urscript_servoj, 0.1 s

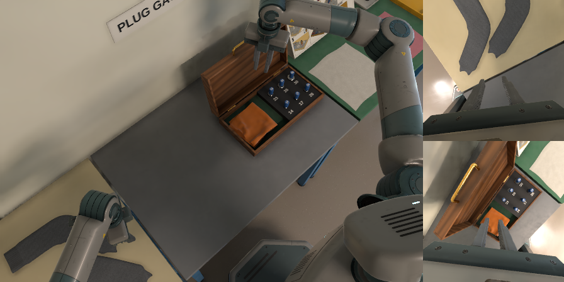R joints 95 53 -84 92 -87 100 -76, 637 -373 259, 1 0 -100, -90 -44 -1, 26. L joints 85 56 -85 114 -92 92 -53, 543 303 158, -1 0 -100, 93 -37 -1, 50. Torso joints 713. Base. Camera 200 233 1176, 34 -28 -90, -68 -73 -3
servoj([1.6663, 0.9182, -1.4670, 1.6000, -1.5107, 1.7371, -1.3351]) # right
rq_move(203) # right
servoj([1.4847, 0.9703, -1.4828, 1.9978, -1.6015, 1.6085, -0.9236]) # left
rq_move(155) # left
set_torso([0.713])
set_base([0.000, 0.000, 0.0000])

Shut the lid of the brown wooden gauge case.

servoj([1.7199, 0.8392, -1.4728, 1.3801, -1.5410, 1.7343, -1.1814]) # right
servoj([1.4832, 0.9703, -1.4833, 1.9973, -1.6024, 1.6070, -0.9240]) # left
set_torso([0.714])
set_base([0.000, 0.000, 0.0005])
